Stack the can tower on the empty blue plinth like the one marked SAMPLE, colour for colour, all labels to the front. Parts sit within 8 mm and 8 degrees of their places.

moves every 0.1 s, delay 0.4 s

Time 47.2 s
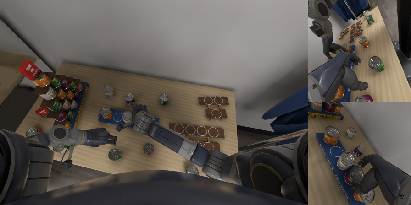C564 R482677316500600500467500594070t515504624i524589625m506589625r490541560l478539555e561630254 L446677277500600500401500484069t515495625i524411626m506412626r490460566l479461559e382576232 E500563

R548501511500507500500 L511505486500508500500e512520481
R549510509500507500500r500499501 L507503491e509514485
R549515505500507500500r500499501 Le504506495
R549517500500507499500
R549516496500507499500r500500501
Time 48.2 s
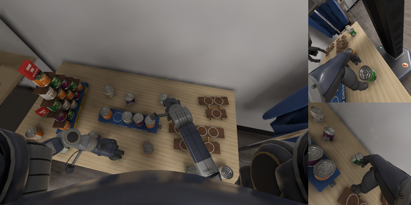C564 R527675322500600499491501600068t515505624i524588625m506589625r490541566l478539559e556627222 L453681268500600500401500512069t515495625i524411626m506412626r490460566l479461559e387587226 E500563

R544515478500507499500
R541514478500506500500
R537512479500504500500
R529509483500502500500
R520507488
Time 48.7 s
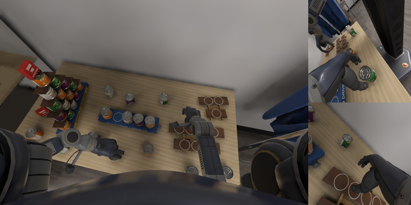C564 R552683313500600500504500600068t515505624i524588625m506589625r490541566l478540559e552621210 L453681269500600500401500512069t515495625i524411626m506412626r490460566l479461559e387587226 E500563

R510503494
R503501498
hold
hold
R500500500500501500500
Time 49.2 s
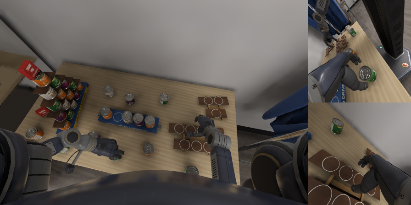C564 R566688305500600500508500600068t515505624i524588625m506589625r490541566l478540559e553618205 L453681269500600500401500512069t515495625i524411626m506412626r490460566l479461559e387587227 E500563

hold
L501504499500501500500
L501511499e507511496
L501516499e511517493
L500518500e511517493
L500516500e510515496
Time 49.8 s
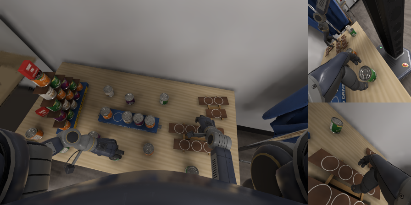C564 R566688306500600500509500600068t515505624i524588625m506589625r490541566l478540559e553618205 L453682268500600500401500513069t515495625i524411626m506412626r490460566l479461559e387587227 E500563

L501512500e508511497
L501507499e505506498
Le502502500
hold
L500500500
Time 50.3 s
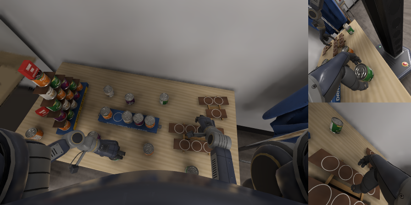C564 R566688306500600500509500600068t515505624i524588625m506589625r490541566l478540559e553618205 L453690269500600500401500513069t515495625i524411626m506412626r490460566l479461559e392595224 E500563

hold
Lt500492500i500507500m500508500
L501501500t500489500i500511500m500512500
Lt500489500i500511500m500512500
Lt500490500i500512500m500512500
L500500499t500495500i499501500m500503499
Lt501480497i499506499m500508497r500500498l500499498
L500496500t502467492i498511497m500513495r500500497l500500497
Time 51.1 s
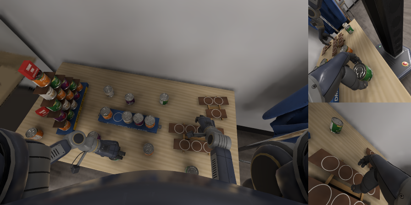C564 R566688306500600500509500600068t515505624i524588625m506589625r490541566l478540559e553618205 L453692269500600500401500513054t515488625i524419626m506419626r490460566l479461559e393596224 E500563

L500487502t503465491i499515497m500516495l501500497e490489508
L500481507500496500500t503464490i498518496m499520494r500500497l501500497e485482513
L500480514500491500500t502466491i498519497r500500497e487482512
L500482518500486500500l500500498e490484511
L501486518500483500500r500500497l500500498e491485509
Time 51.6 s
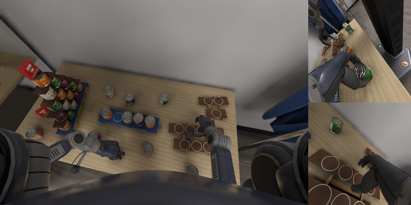C564 R566688306500600500509500600068t515505624i524588625m506589625r490541566l478540559e553618205 L453690269500600500401500513050t515486624i524421625m506420626r490460564l479461557e391594225 E500563

L500490516500481500500e495490501
L500491516500481500500t502465490r500499497l500499498e498494497
L500491516501481500500e496491503
L500491516501481501500e495490505
L500492516500481500500r499499498l500499499e499496499
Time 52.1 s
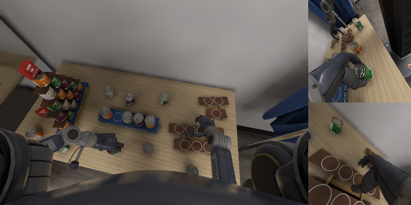C564 R566688305500600500509500600068t515505624i524588625m506589625r490541566l478540559e553618205 L452681277500600500400500490049t516486625i524422626m505421625r490460560l479461554e386586229 E500563

L500491517500481500500e502501494
L499491516500481500500e502501494
L500491516500481500500e504505491
L500492516500481500500t501465490r500498499l500499499e509512484
L501492516501481500500e515519478
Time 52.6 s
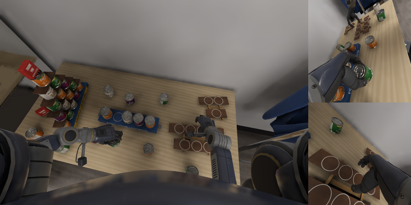C564 R566688305500600500509500600068t515505624i524588625m506589625r490541566l478540559e553618205 L451677286500600500410500456049t516486624i524422626m505421625r490459557l479459552e385583229 E500563

L500492516501481500500e515519481
L500491517500481500500e510514491
L499491517500481501500e507511499
L500491517500481501500e506511501
L500491517500481500500e508513502
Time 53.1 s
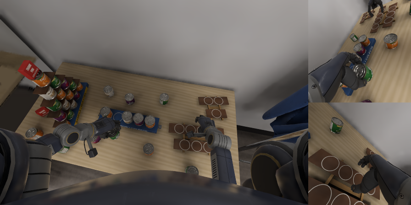C564 R566688305500600500509500600068t515505624i524588625m506589625r490541566l478540559e553618205 L451673295500600500432500427049t515486624i524422626m505421625r490457556l478458551e390590221 E500563

L500491516500481500500e509515502
L500492516500481500500e511518503
L500492516500481500500e512519506
L500492517500481500500e510517510
L500493517501481500500e508515515
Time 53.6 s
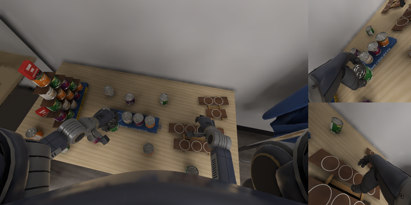C564 R566688305500600500509500600068t515505624i524588625m506589625r490541566l478540559e553618205 L450669305500600500461500408049t514486624i524422626m505421625r490457555l478458550e394597222 E500563

L500494518501482501500e508516519
L500495520500482501500e511518521
L500499519500485500500e510514521
L500506515500490500500e504507520
L500508510e500502515
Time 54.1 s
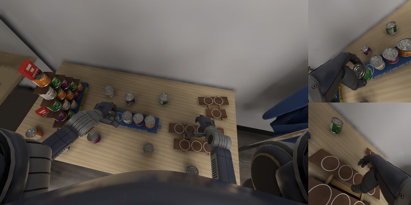C564 R566688305500600500509500600068t515505624i524588625m506589625r490541566l478540559e553618205 L449665314500600500496500400049t514486624i524422626m505421625r490457555l478458550e399606228 E500563

Le499500507
hold
L501499498501500500500
hold
hold
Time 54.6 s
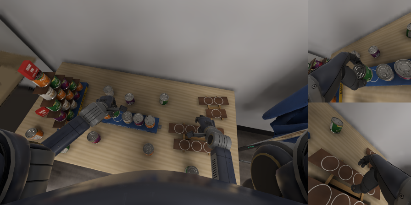C564 R566688305500600500509500600068t515505624i524588625m506589625r490541566l478540559e553618205 L449667322500600499516499401049t514486624i524422626m505421625r490457555l478458550e401610237 E500563

R501505499 L501508500
R500511499 L501518500500499500500e499499506
R500514500 L500522500e496497510
R500515500 L500523499e499500507
R501514500 L500521499
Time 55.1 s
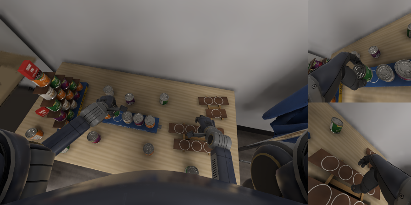C564 R566688305500600500509500600068t515505624i524588625m506589625r490541566l478540559e553618205 L449667323500600500516500401049t514486624i524422626m505421625r490457555l478458550e401610237 E500563

R501512499 L501518499
R501508499 L500513499
R500505499 L500509499
R500502499 L500504499
hold
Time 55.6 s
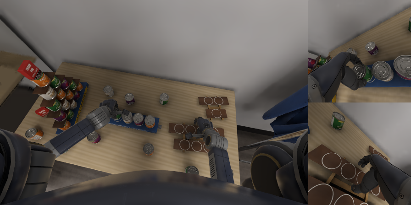C564 R566696305500600500509500600068t515505624i524588625m506589625r490541566l478540559e554619207 L449679323500600500517500401049t514486624i524422626m505421625r490457555l478458550e402611239 E500563

hold
R501501499t500505500i500495500m500496500 L501502499t502473494i499514497m501515496
Rt500507500i500494500m500493500 L501505499t501491499i500505499m500505499
R500501500t500510500i499495500m500496500r500500499 Lt500501500i500499500m500499500
Rt500502500i500497500m500498500r500499500 Lt500501500i500497500m499497500
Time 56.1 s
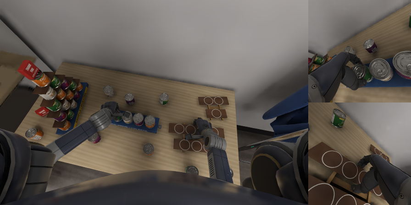C564 R566698305500600500509500600068t515505624i524588625m506589625r490541566l478540559e554620207 L449683323500600500517500401049t514486624i524422626m505421625r490457555l478458550e402611239 E500563

Ri500495500m500495500 L500502499t500502500i500496500m500497500
Ri500499500r500500501 L500500499t500503500i500496500m500496500
Rm500495500 L500490500t501510500i500491500m500491500r500502504l500502504
R500498499t501515499i499495500m500496499r500501499l501500499 L500480499t501507500i500494500m501494500l500501503
R500490498t502529495i499487498m500491497r500500497l501500497 L498467498500498500500t501504500r500502507l501502506
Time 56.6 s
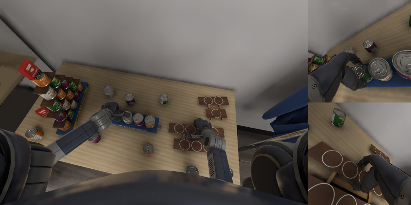C564 R566698306500600500509500600057t515511624i524582625m506583625r490540566l478540559e554620208 L449684323500600500517500401055t514489624i524419625m505418625r490457555l478458550e403612239 E500563

R499480499t503537492i499483498m500486496 L495457497500495500500r500500504l501501502
R494467503t502533493m500485496r500500497 L488452494500491500500t500499500r500500503l501502503
R486458507t502532493i499482497m500484496r500500497l501500498 L481452490500488500500r500500502l501501503e487485495
R473460513500501500500t502528494i498484498m499485497l501501498 L472458485500484500500r500500502l500500504e481477494
R462469519499502500500t502525495i499487498m499488497r500500497l500501498 L465467482500482500500r500500502l500500502e477469493
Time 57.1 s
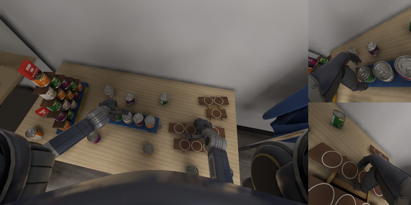C564 R565694305500600500509500600052t515513624i524581625m506581625r490540564l479540557e553619206 L448671322500600500520500402069t515496624i524412625m506411625r490459562l478460556e400609238 E500563

R456479524500502500500t502521497i499489499m499489498r500500497l500500498 L458478479499481500500r500500502e474460491
R452487525t502519497i499490499m500491498l500500498 L454487478499481500500e474453488
R450494523500501500500t501518498r500501497l500501498 L453495477500481501500r500501501e478451487
R449496521500502501500t501516498i499491499m500492499l500501498 L452500477500481501500e483452488
R447497518500502501500t501517498 L452502478500481500500e487452491
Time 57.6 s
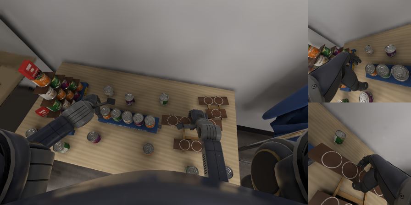C564 R549676314500600500511500599052t515513624i524580625m506580625r490540560l479540554e549620210 L432651314500600500548500412069t515495624i524412625m506411625r490459565l478461559e389594234 E500563

R445498514t501519498i499490499r500501499l500501499 L451503480500481500500e490455493
R444498510500501501500t501520497m500491498 L450503482500481500500e497469487
R444498505500502501500r500501499 L450503484499481500500e499475490
R445498501i499489499m500490498r500501499 L449502487500481500500e499476496
R445498498500501500500t501521497 L448502490500482501500e500485495
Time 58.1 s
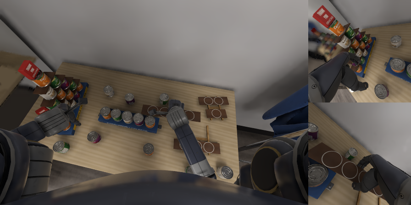C564 R520674324500600500514500599053t515512625i524580626m506581626r490541557l478541551e556629230 L405651302500600500576500435069t515495624i524412625m506411625r490460566l478461559e381568227 E500563

R444497496500502501500r499501499 L448503493500482501500e501495496
R443496493 L448503495500481500500e500499500
R446496491500501501500 L447503496500481500500e499501506
R451496490500501501500e457485524 L448504499500481501500e497504511
R462496492 L450508501500482501500e497511516
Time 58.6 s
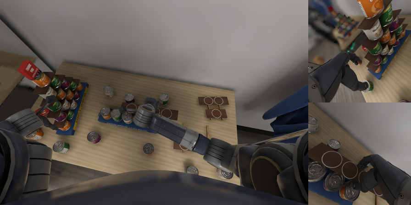C564 R490674324501600500517500599053t515513625i523580626m506580625r490542556l478542551e559627271 L377653295500600500594500466069t515495624i524412625m506411625r490460566l478461559e381559222 E500563

R475499493 L452515501500482500500e497516520
R488498497 L455522501500482501500e499526521
R497499498 L462532501500483501500e502535523
L473539500500487501500
L483541499500492501500
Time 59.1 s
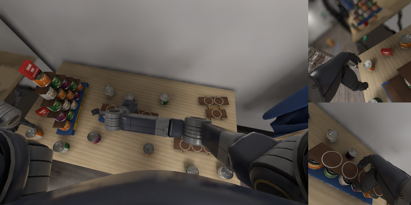C564 R467672320500600500519500598053t515513625i523580626m506580625r489543556l478542551e541619283 L348658294501600500600499501069t515495624i524412625m506411625r490460566l478461559e380562229 E500563

L493534499500496501500
L498523499500498501500
L500511499
hold
L501499499
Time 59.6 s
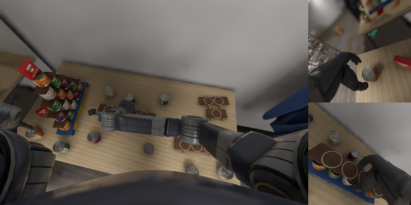C564 R466672319500600500518500598053t515513625i523580626m506580625r489543556l478542551e540619283 L334678294501600500598500522069t515495624i524412625m506411625r490460566l479461559e383580239 E500563

hold
R501500499 L501501499
R501504499500501500500 L501507499e502503504
R502509499 L502514499501501500500e502507509
R501511499500501500500 L502517499e504512509
R501510499 L501517500e506513508
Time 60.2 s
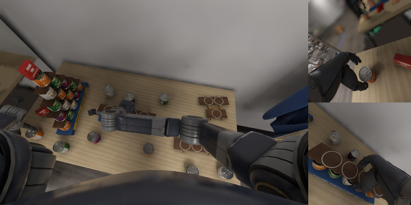C564 R466672319500600500518500598053t515513625i523580626m506580625r489543556l478542551e540619283 L334681294500600500597500523069t515495624i524412625m506411625r490460566l479461559e383582241 E500563

R501507499 L501513499
R502505499 L501508499
R501502499 L501504499
L501500499
hold
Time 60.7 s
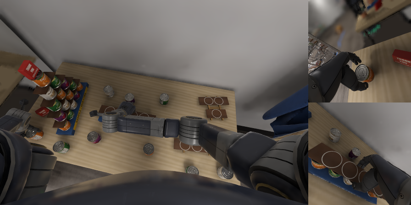C564 R466677319500600500520500598053t515513625i523580626m506580625r489543556l478542551e539619282 L334689294500600500598500522069t515495624i524412625m506411625r490460566l479461559e385587244 E500563

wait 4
L501498499
hold
hold
hold
R501502499t500510499i500495499m500495499 L501500499t500491500i500509500m500508500
R501504499t501500500i500499500m500499500 Lt500487500i500512500m500512500
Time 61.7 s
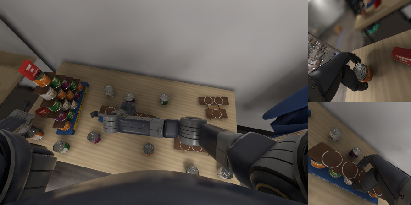C564 R466679319500600500520500598053t515513625i523580626m506580625r489543556l478542551e539619282 L334691294500600500598500522069t515495624i524412625m506411625r490460566l478461559e386588245 E500563

Rt500498500i500502500m500502500 Lt500488500i500512500m500512500
R501501499t500498500i500503500m500503500 Lt500499500i500511500m500512500
Rt500497500i500504500m500504500 Lt501489499i499505499m500504498r500500499
R501498499t500494500i500507500m500507500r500499502l500499501 L501498500t502474496i498509499m500509497r500500497l501499498
R501490499t500495500i500505500m500505500r500498506l501498505 L502491499t503461490i498512497m499511495
R503481498500499500500t500497500l500499503 L501479499500501500500t503464491i498515497m499514496r500500497l501499497
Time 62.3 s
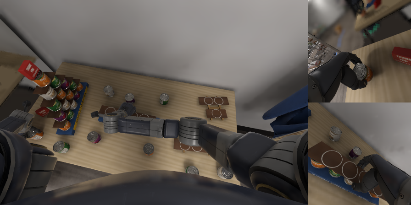C564 R466680320500600500520500598057t515510625i524582626m506582625r489543556l478542551e539619282 L334691294500600500598500522052t515489625i524422626m506421626r490460566l479461559e386588245 E500563

R508471494500496500500r501498504l501498505 L502465498500504500500t503464491i498519496m499518495r500500497e490477485
R514466489500492500500r500500504l501499504 L505456498500508500500t502466491m500520495l500500498e489470479
R520472484500487500500r500500504 L509455498500513500500m500519495r500500497l500500498e491467475
R524482480500483500500l500500502 L513458498500516500500e493466477
R525491479500481500500r500500502l500500501 L516465497500518500500r500499497l500499498
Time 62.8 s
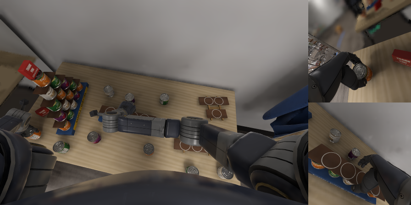C564 R467672318500600500517500599068t515505625i524588625m506588625r490540561l478540555e542620282 L335683294500600500598500519049t515485624i524421625m506420625r490460562l479460556e384583240 E500563

R524496479500481500500 L518473497500519500500
R522499481500483500500e527512459 L520481497500517500500r500499498l500499498
R519500483500485500500e517511448 L520486497500515500500
R517501485500486500500e500509424 L519489497500513500500r500499498l500499498
R515500486500488500500e483501412 L519493497500512499500
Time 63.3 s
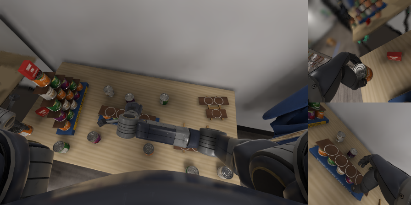C564 R479663309500600500486500599068t515505625i524588625m506588625r490540566l479539559e560627269 L341663293500600500599500489049t515486624i524422625m506421625r490459558l479459553e381566227 E500563

R515499487501488500500e478492419 L520496496500512499500
R519505485501487499500 L520497496500513500500r499498499
R522506484500485499500 L525498497500515500500e503493491
R524507481500483500500 L530499499501517500500
R525507481500482500500 L531500499501518500500e500486499
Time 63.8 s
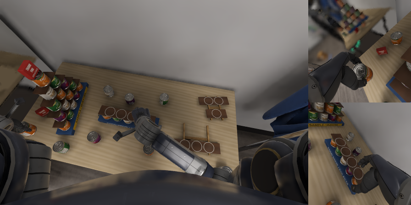C564 R487663302499600499462500592068t515505625i524588625m506588625r490540566l479539559e560629231 L352658292500600500594500465049t515486624i524422625m506421625r490458556l478458551e382560220 E500563

R525506480500481499500 L531500499500519500500e498482506
R524506480500481499500 L531500500500519500500e499488505
R524507481500481500500 L531501501500519500500e500494502
R524506481500481500500 L531500502500519500500e500496502
R524506480500481500500 L531499503500518500500e500498502
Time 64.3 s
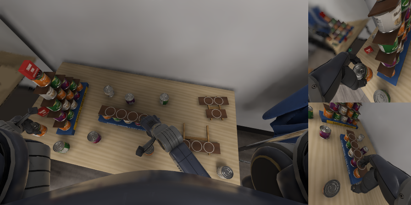C564 R500666292500600500435500576068t515505625i524588625m506588625r490540566l479539559e562621210 L367659292500600500577500437049t515486624i524422625m506421625r490457556l478458551e383554218 E500563

R524507480500481500500 L531499503500518500500e500499502
R524507481500481500500 L531500504500519499500
R524506481500481500500 L531500505500519499500
R524506480500481500500 L530500505500519500500
R523507480500481500500 L531500505500519500500
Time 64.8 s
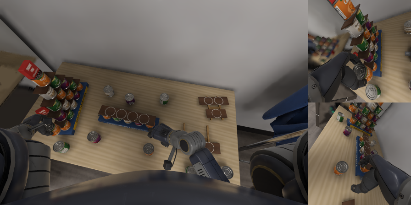C564 R513670282500600500412500548068t515505625i524588625m506588625r490540566l479539559e571615203 L383659294499600500551501414049t515486624i524422625m506421625r490457556l478458551e383551218 E500563

R524507480500481500500 L531499506500518500500
R524506481500482500500 L531499506500518500500
R524507481500482499500 L530500506500519500500
R524507480500481499500 L530500507500519500500
R524507480500481500500 L530499507500518500500
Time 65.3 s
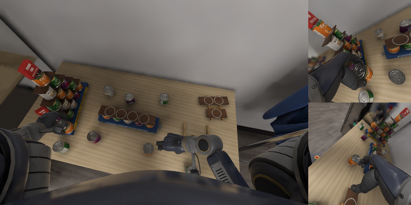C564 R525673272499600500401499514068t515505625i524588625m506588625r490540566l479539559e579611201 L399659297500600500517500401049t515486624i524422625m506421625r490457556l478458551e381552222 E500563

R524507480500481500500 L530499507500518500500
R525507479499482500500 L530500507500519499500
R528507476499484500500 L530500507500519499500
R530508475500487500500 L530499507500518500500
R525507479500492499500 L530499507500518500500
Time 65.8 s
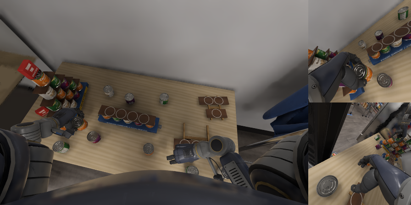C564 R538677262500600500402500479068t515505625i524588625m506588625r490540566l479539559e587607201 L415659302500600500481500402049t515486624i524422625m506421625r490457556l478458551e379552233 E500563

R517505485 L530499507501519500500
R509503492500499500500 L529500507501519500500
L529500507500519500500
L530500507500518500500
L530499507500518500500
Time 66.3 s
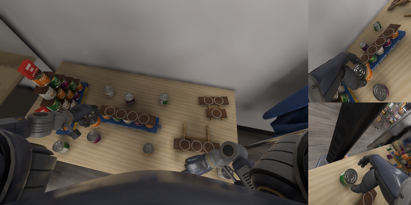C564 R551680251500600500408500460068t515505625i524588625m506588625r490540566l479539559e593600198 L431660306500600500448500415049t515486624i524422625m506421625r490457556l478458551e378551250 E500563

L530499507500519500500
L530499507500519500500
L533499508500518500500
L537500509500517500500
L541500509500515500500
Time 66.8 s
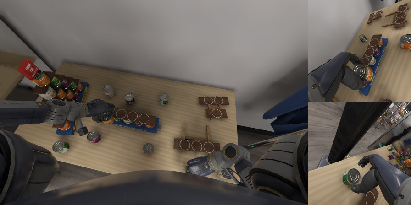C564 R552680250500600500408500460068t515505625i524588625m506588625r490540566l479539559e593600197 L447660310500600500421500438049t515486624i524422625m506421625r490457556l478458551e383550271 E500563

L542500509501512500500
L534499507501507499500
L523499505
L511499502500500500500
hold
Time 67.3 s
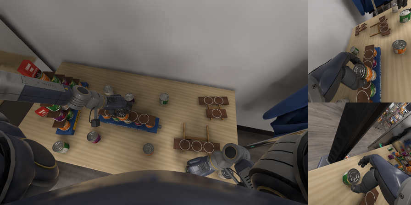C564 R552680250500600500408500460068t515505625i524588625m506588625r490540566l479539559e593600197 L468661316499600500406499465049t515486624i524422625m506421625r490457556l478458551e397549294 E500563

hold
hold
hold
hold
Lt501465490
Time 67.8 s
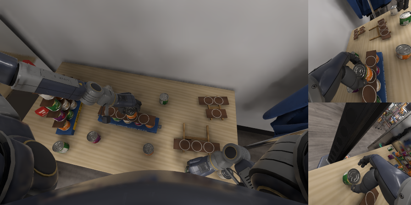C564 R552680250500600500408500460068t515505625i524588625m506588625r490540566l479539559e593600197 L474661318500600500406500467049t515486624i524422625m506421625r490457556l478458551e402549299 E500563

L499500499
hold
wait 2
L500503499
L500508499
L500510499
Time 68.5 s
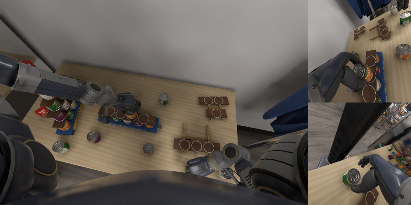C564 R552680250500600500408500460068t515505625i524588625m506588625r490540566l479539559e593600197 L473661318500600500406500467049t513486624i524422625m506421625r490457556l478458551e401550299 E500563

L500510498t504465490
L500507499
L500505499
hold
hold
